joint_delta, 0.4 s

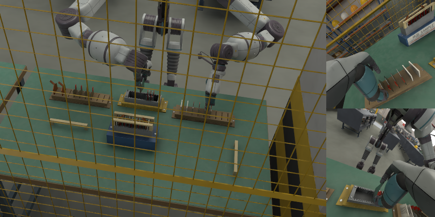R joints 93 26 -79 89 114 -102 -99, 600 -12 158, -2 1 -100, -96 26 2, 29, tips 22 24 153, 22 91 154, 9 56 80. L joints 42 60 -28 123 41 -75 43, 631 323 111, 0 -1 -100, -100 1 0, 43, tips 22 -14 154, 21 -101 155, 9 -54 93. Torso joints 510. Base. Camera 2002 209 1420, -70 -5 -71, -14 99 6

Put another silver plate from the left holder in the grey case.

R556455405474520485381485t501506499i501494499m500500500 L476516508482505538488501t500500500i500500500m500500500 B500500500
